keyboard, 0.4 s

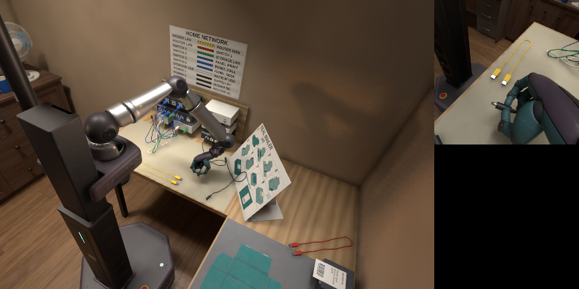R -11 940 866, -8 93 -37, -96 4 29, 0, tips 18 35 106, 19 56 109, 7 45 63, -10 43 56, -22 42 51. Base. Camera 997, 6 64 76, 100 -9 0

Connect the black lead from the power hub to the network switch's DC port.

> a10 r10 w24 e16 l2
